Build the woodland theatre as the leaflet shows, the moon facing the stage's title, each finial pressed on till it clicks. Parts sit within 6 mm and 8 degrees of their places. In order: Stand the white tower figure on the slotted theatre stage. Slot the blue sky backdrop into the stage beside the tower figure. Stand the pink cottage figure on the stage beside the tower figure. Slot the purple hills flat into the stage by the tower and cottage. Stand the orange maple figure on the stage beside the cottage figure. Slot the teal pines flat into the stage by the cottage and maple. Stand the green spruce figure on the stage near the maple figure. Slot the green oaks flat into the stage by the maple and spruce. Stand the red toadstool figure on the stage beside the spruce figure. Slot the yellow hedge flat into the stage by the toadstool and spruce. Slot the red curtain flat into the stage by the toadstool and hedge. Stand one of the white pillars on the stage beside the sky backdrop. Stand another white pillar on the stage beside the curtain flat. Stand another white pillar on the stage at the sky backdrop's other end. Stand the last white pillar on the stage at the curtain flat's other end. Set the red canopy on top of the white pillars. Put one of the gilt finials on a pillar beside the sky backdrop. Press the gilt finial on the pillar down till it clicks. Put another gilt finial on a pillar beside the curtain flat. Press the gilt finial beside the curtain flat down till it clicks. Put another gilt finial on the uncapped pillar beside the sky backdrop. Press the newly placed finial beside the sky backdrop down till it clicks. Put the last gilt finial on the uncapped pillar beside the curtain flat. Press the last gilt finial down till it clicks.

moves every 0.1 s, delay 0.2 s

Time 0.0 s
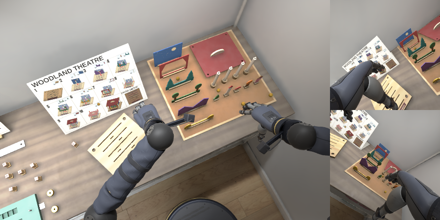C571 R578706310500600500456500590096t515488623i521606624m504606625r487607622l472604602e659633258 L489705313500600500544500410096t515512623i521394624m504394625r487393622l472396602e453692234

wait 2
Ri501500500r500489501l500498501
Ri502500500m501500500r500458494l502476507
Rm502500500r502436467l506446496
Rm502500500r503447447l507438468
Ri501500500r502475452l504460454
Rl502486464
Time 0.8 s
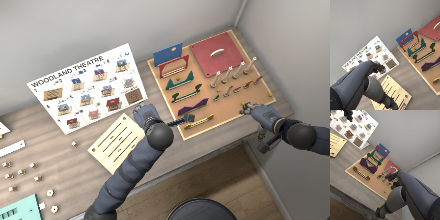C571 R578706310500600500456500590096t515488623i523605624m505606625r488565615l474580609e659633258 L489705313500600500544500410096t515512623i521394624m504394625r487393622l472396602e453692234

Rr500500493
Rr500500498l501500497
Rl501500498 B500500506
Rr500500499l501500498 B500500520
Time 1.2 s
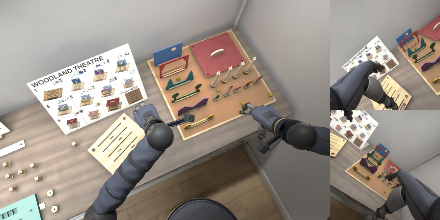C571 R578706310500600500456500590096t515488623i524605624m506606625r490540568l478538564e659633258 L489705313500600500544500410096t515512623i521394624m504394625r487393622l472396602e453692234

R499500500 L499500499 B500500538
Rl500500498 L497500499 B500500552
R496499499 L496500499 B500500559
B500500558
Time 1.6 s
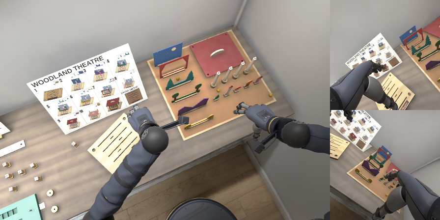C571 R568706311500600500449500586096t515488623i524605624m506606625r490540566l479538562e651633267 L479705307500600500551500414096t515512623i521394624m504394625r487393622l472396602e448692223

Rl500501499 L500500499 B500500550
R502500500 B500500536
B500500518
R502500501 L503499501 B506500501
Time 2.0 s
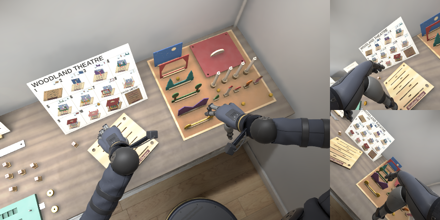C571 R544706310500600500436500577096t515488623i524605624m506606625r490540566l479539560e636632280 L458705291500600500564500423096t515512623i521394624m504394625r487393622l472396602e442692205

R503500501 L503500502 B519500489
B534499481
B546499476
B552499475
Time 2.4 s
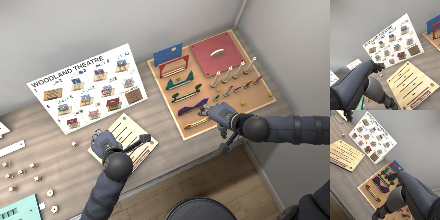C571 R543705313500600501436499577096t515488623i524605624m506606625r490540566l478539560e634633284 L456704294500600501564501423096t515512623i521394624m504394625r487393622l472396602e438692214

B550499476
B542499479
B529500485
B513500494
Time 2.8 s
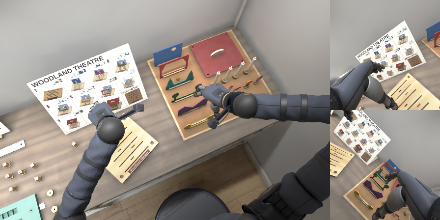C571 R538706331500600500441500581096t515488623i524605624m506606625r490540566l478539560e629633293 L450706318500600500559499419096t515512623i521394624m504394625r487393622l472396602e429692234

hold
hold
hold
hold
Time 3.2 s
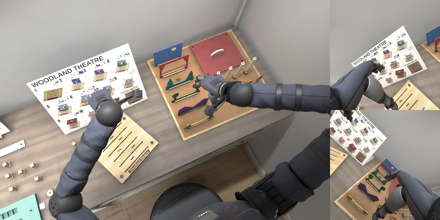C571 R538706338500600500444500583096t515488623i524605624m506606625r490540566l478539560e627633297 L450705327500600499557499418096t515512623i521394624m504394625r487393622l472396602e426692243

hold
Rt500507501i500490501m500493500 L500496501t500493501i500507501m500507500r500508500l500505503
Rt500512501i500485501m500488500 L500488499t500489501i500512501m500512500r500512500l500509505
Rt500512501i500486501m500488500 L501477498t500488501i500512501m500512500r500512500
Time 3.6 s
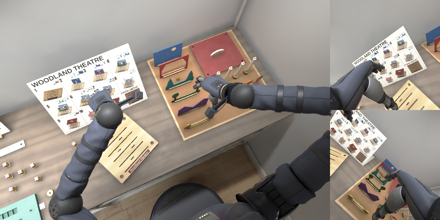C571 R538706337500600500443500582096t515488623i524605624m506606625r490540566l478539560e627633297 L450705326500600500557500418096t515512623i521394624m504394625r487393622l472396602e426691243

Rt500513500i500489500m500488500 L500468499t500487500i500512500m500512500r500512500l501510504
Rt500513500i500489500m500488500 L500462500t500488500i500511500m500512500r500512500l501510503e501469504
Rt500513500i500490500m500488500 L500458500t500487500i500511500m500512500r500512500l501509502e501460502
Rt500513500i500489500m500488500 L500459500t500487500i500511500m500512500r500512500l500513501e501459499
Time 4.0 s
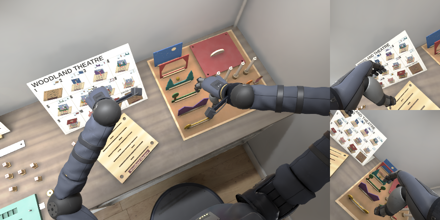C571 R538706337500600500443500582071t515503624i524588626m506591625r490540566l478539560e627633297 L450694326500600500557500418072t515497624i521410626m504409625r488409622l472407608e427683245

Rt500511500i500488500m500488500 L500465499t500489500i500512500m500512500r500512500l500512500e502466498
Rt500510500i500488500m500488500 L500475499t500490500i500512500m500512500r500512500l500511500e503477499
Rt500509500i500487500m500488500 L500485500t500492500i500506500m500505500r500505500l500504500e502486499
Rt500509500i500494500m500489500 L500494501t500498500i500504500m500505500r500504500l500504500
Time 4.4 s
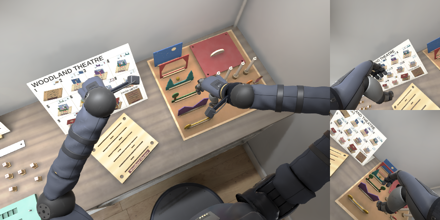C571 R538705337500600500443500582045t515517624i524576626m506578625r490540566l478539560e627633297 L450679326500600500557500418047t515484624i521423626m504422625r488422622l473421609e427670245

Rt500509500i500495500m500495500 Lt500497500
Rt500503500m500496500 Lt500496499i500505499m500503499
Rt500504500 L500499499t500498500i500501500m500501500
Rt500504499i500496499m500496499r500500499l500500499
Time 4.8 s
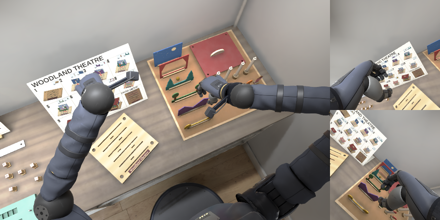C571 R538706337500600500443500582022t515527624i524565626m506565626r490540566l478539560e627633297 L450675326500600500557500418033t515478624i521430626m504430625r488429622l473427609e428666245

Rt500502500i500499500m500499500
hold
R499498502500500501500l501500500
R498496505499500502500i500501500r500500501e505510504
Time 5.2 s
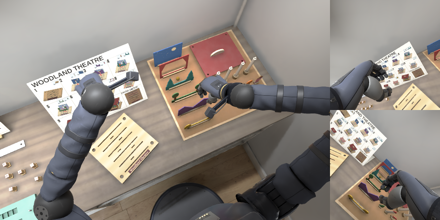C571 R538706337500600500443500582015t515531624i524561625m506562625r490540566l478539559e627633297 L450675326500600500557500418030t515476624i521431626m504431625r488430622l473428609e428666245

R498494509499500504500e509517506
R499492513498501506500e512523507
R500489516497501508500e514529508
R502488519496501509500e516535509
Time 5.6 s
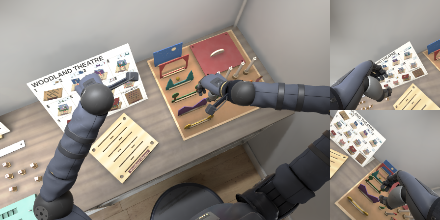C571 R537704339497600499443499582017t515531625i524562626m506563625r490540566l479539559e629637298 L450675326500600500557500418030t515476624i521431626m504431625r488430622l473428609e428666245

R507488522495502510500e516540508 L500500500
R512489525495503512500e517546505
R518491527494503513500e517550502
R524495527493503514500e515553499
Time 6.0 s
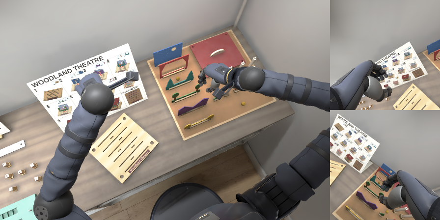C571 R538698348481598492446496584017t515531625i524563626m506563625r490540566l479539559e637657302 L450675326500600500557500418030t515476624i521431626m504431625r488430622l473428609e428666245

R531499526493504514500e513554495
R536503524493505514500e511554492
R540507522493505515500e509553487
R543513518493504514500e506551484
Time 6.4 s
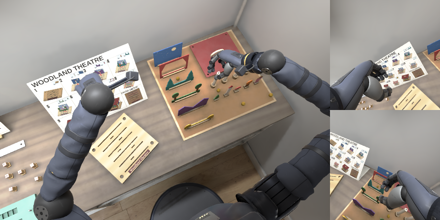C571 R549696360460590484452495588017t515531625i524563626m506563625r490540566l479539559e643681300 L450675326500600500557500418030t515476624i521431626m504431625r488430622l473428609e428666245

R544517514493504514500e504546482
R542519510494504513500e502541481
R539521506495504511500e500536482
R534519502496504510500e499530482
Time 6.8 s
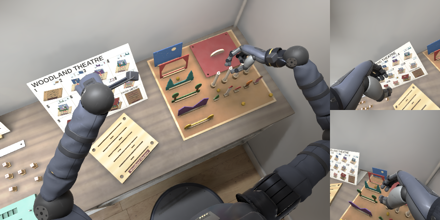C571 R565701367442579478458494591017t515531625i524563626m506563625r490540566l479539559e645697295 L450675326500600500557500418030t515476624i521431626m504431625r488430622l473428609e428666245

R528517500497504508500e499523484
R521514499498503506500
R513509499498501504500
R506504500
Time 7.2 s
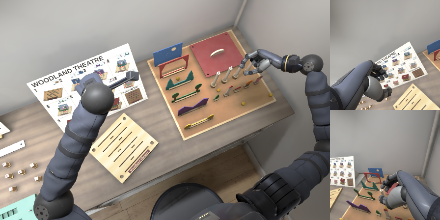C571 R581710368428566478466494594017t515531625i524563626m506563625r490540566l479539559e645713286 L450675326500600500557500418030t515476624i521431626m504431625r488430622l473428609e428666245

hold
hold
hold
hold
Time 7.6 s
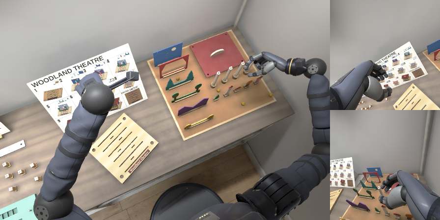C571 R584712368427564477466495594017t515531625i524563626m506563625r490540566l479539559e645714285 L450675326500600500557500418030t515476624i521431626m504431625r488430622l473428609e428666245

hold
R500505500
R500512499
R500523499
R500533500
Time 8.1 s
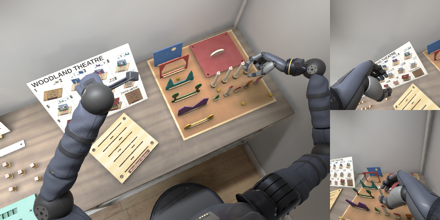C571 R584713368427564477466495594017t515531625i524563626m506563625r490540566l479539559e644714285 L450675326500600500557500418030t515476624i521431626m504431625r488430622l473428609e428666245

R500542500
R500545500e495516490
R500543500e495514492
R500538500e494513494
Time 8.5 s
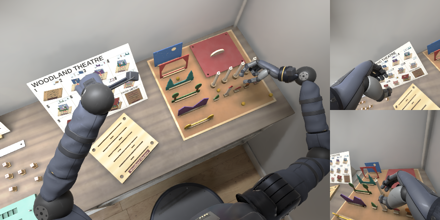C571 R584731368427564477466495594017t515531625i524563626m506563625r490540566l479539559e642722281 L450675326500600500557500418030t515476624i521431626m504431625r488430622l473428609e428666245

R500527499
R500515500
R500507500
hold
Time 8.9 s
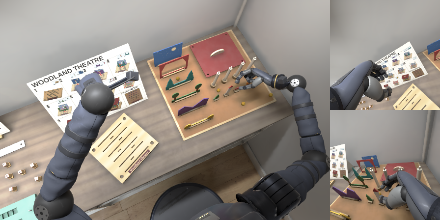C571 R584744368427564477466495594017t515531625i524563626m506563625r490540566l479539559e640726279 L450675326500600500557500418030t515476624i521431626m504431625r488430622l473428609e428666245

hold
hold
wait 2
R495504499
R491509498
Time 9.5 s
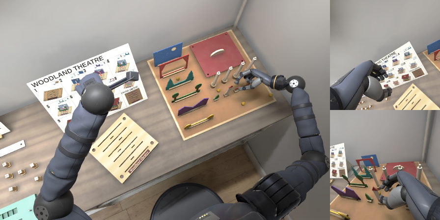C571 R584744368427564477466495594017t515531625i524563626m506563625r490540566l479539559e640726279 L450675326500600500557500418030t515476624i521431626m504431625r488430622l473428609e428666245

R487513497
R485514497
R486512497
R490509497
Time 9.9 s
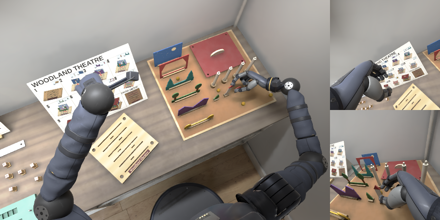C571 R579749367427564477466495594017t515531625i524563626m506563625r490540566l479539559e638729278 L450675326500600500557500418030t515476624i521431626m504431625r488430622l473428609e428666245

R495505498
hold
hold
Rt500505500i500495500m500495500
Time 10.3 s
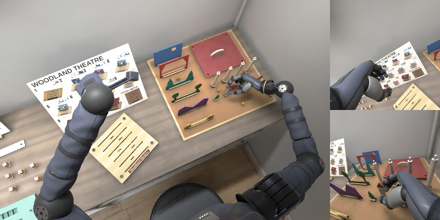C571 R576752367427564477466495594017t515531625i524563626m506563625r490540566l479539559e637730278 L450675326500600500557500418030t515476624i521431626m504431625r488430622l473428609e428666245

Ri500494500
Rt500505500i500494500m500494500
Rt500505500i500493500m500494500
Rt500505500i500494500m500495500
Rt500505500i500494500m500494500
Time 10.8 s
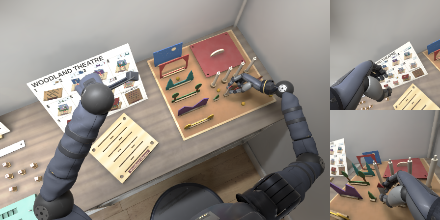C571 R576752367427564477466495594005t515536625i524556626m506556626r490540566l479539559e637730278 L450675326500600500557500418030t515476624i521431626m504431625r488430622l473428609e428666245

Rt500502499i500497499m500498499
Rt500506498i499496498m500497498r500501499
Rt501512495i498494497m500496496r500500497l500500498
R499496500t502516494i498493497m500494496
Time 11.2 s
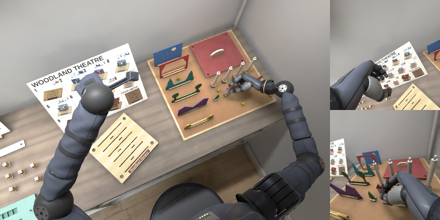C571 R576752367427564477466495594000t515537625i524552626m506553626r490540566l479539559e637730278 L450675326500600500557500418030t515476624i521431626m504431625r488430622l473428609e428666245

R499491500r500500497l501500497
R500489499r500500497
R500490499r500500497l501501498
R500494500r500500497l500500498
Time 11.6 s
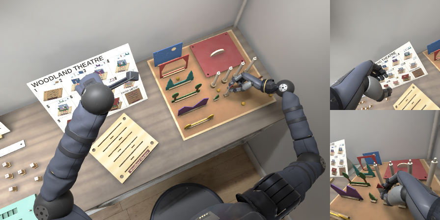C571 R576749367427564477466494594000t515539624i524552625m507553625r490540563l479539556e638729278 L450675326500600500557500418030t515476624i521431626m504431625r488430622l473428609e428666245

hold
Rr500500497l500500498
hold
R500499500
R500493500r500501498l500501498
R499485499500499500500
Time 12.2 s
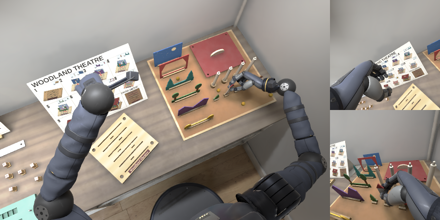C571 R576747367427564477466495594000t515539624i524552625m507553625r490540559l479540554e638729278 L450675326500600500557500418030t515476624i521431626m504431625r488430622l473428609e428666245

R496473497500497500500
R491463494500496500500e508484508
R478465487499495500500r500502499l500501499e508484507
R466473479499495500500
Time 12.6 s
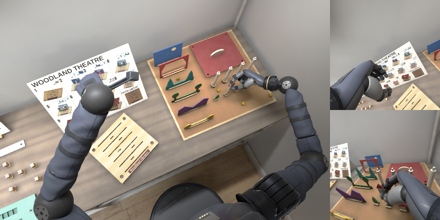C571 R575738366427564475463494593000t515539624i524552625m507553625r490541557l478541552e641724281 L450675326500600500557500418030t515476624i521431626m504431625r488430622l473428609e428666245

R459486474500495500500
R456497472500496500500
R455503472499497500500
R455505472499497501500
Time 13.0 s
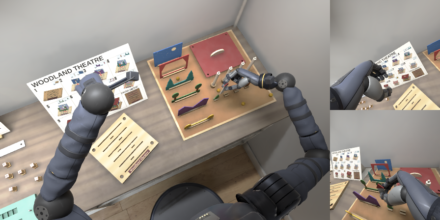C571 R560729356430564470457495590000t515539624i524552625m507553625r490542556l478542551e642722282 L450675326500600500557500418030t515476624i521431626m504431625r488430622l473428609e428666245

R454505472500496501500e498496509
R454504473500496500500e497494514
R453504475500497500500
R452504477499497500500
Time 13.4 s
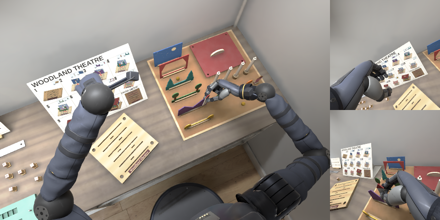C571 R542731345431564466453496588000t515539624i524552625m507553625r490542556l478542551e641721284 L450675326500600500557500418030t515476624i521431626m504431625r488430622l473428609e428666245

R452504479499497500500
R451504481500497500500e468521520
R450504482500496500500e459530517
R449504483500496500500e454530516
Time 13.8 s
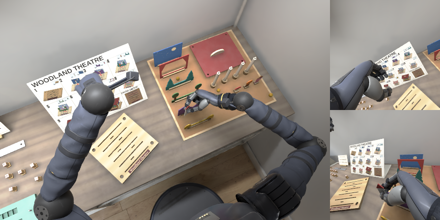C571 R519733333434564461448497585000t515539624i524552625m507553625r490542556l478542551e631725295 L450675326500600500557500418030t515476624i521431626m504431625r488430622l473428609e428666245

R448504485500496500500
R448504486500496500500
R448504488500497500500
R448504489499497500500
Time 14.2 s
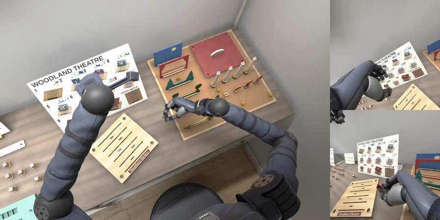C571 R496735326436564457442497581000t515539624i524552625m507553625r490542556l478542551e609736302 L450675326500600500557500418030t515476624i521431626m504431625r488430622l473428609e428666245

R448503489499496500500
R448503490500496500500t503514495m499494498r499501500
R448504490500497500500
R448504490500497500500
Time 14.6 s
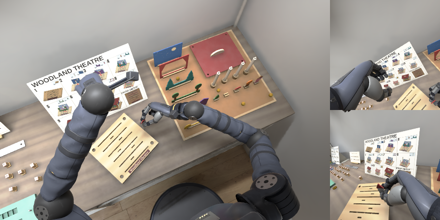C571 R476737321439563453438498578000t515539624i524552625m507553625r490542556l478542551e592741305 L450675326500600500557500418030t515476624i521431626m504431625r488430622l473428609e428666245

R448503490500497500500
R451505490500497501500
R462514492500497501500
R475522495
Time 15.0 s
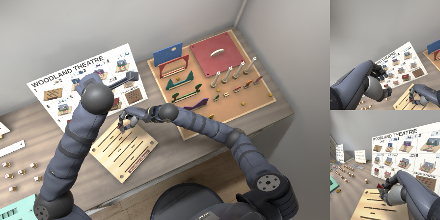C571 R453738316442563449433499575000t515539624i524552625m506553625r490543556l478542551e569741305 L450675326500600500557500418030t515476624i521431626m504431625r488430622l473428609e428666245

R489522499500500500500
R498517500
R501509501
R501503500
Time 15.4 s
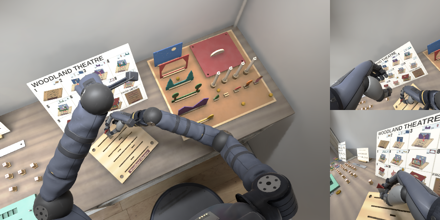C571 R440746313443563447431499572000t515539624i524552625m506553625r490543556l478542551e559741302 L450675326500600500557500418030t515476624i521431626m504431625r488430622l473428609e428666245

hold
hold
hold
hold
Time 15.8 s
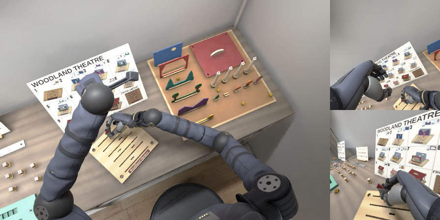C571 R440748313443563447431499573000t515539624i524552625m506553625r490543556l478542551e560742302 L450675326500600500557500418030t515476624i521431626m504431625r488430622l473428609e428666245

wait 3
R500500500
R499500501502500500500
hold
R499501500502500499500
R499502500
R499502500
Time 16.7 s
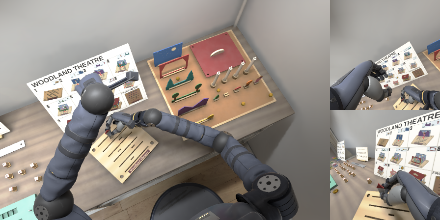C571 R440748314443564448431497573000t515539624i524552625m506553625r490543556l478542551e560742302 L450675326500600500557500418030t515476624i521431626m504431625r488430622l473428609e428666245

hold
R499502500
R499502500
R499502500
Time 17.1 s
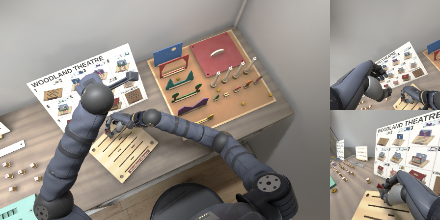C571 R440749314443565449431497573000t515539624i524552625m506553625r490543556l478542551e559742302 L450675326500600500557500418030t515476624i521431626m504431625r488430622l473428609e428666245

R500502500
R501502500
R501503500
R501504500
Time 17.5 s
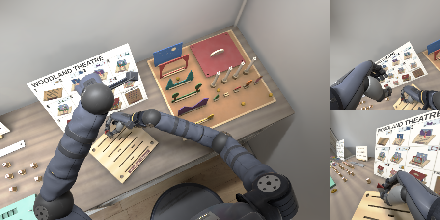C571 R439750314443565449431497573000t516539624i524552625m506553625r490543556l478542551e559742301 L450675326500600500557500418030t515476624i521431626m504431625r488430622l473428609e428666245

hold
hold
hold
hold
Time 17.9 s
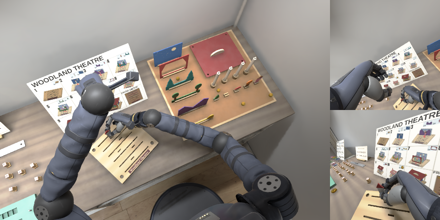C571 R440750314443565449431497573000t516539624i524552626m506553625r490543556l478542551e559742301 L450675326500600500557500418030t515476624i521431626m504431625r488430622l473428609e428666245

hold
R500499500
R500496500
R501495500
R503496500
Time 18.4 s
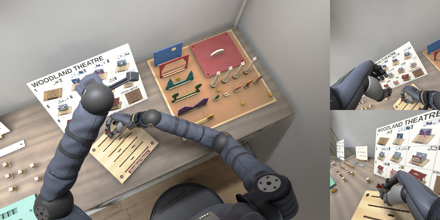C571 R440750314443565449431497573000t516539624i524552626m506553625r490543556l478542551e559742301 L450675326500600500557500418030t515476624i521431626m504431625r488430622l473428609e428666245

hold
R501499499
hold
hold
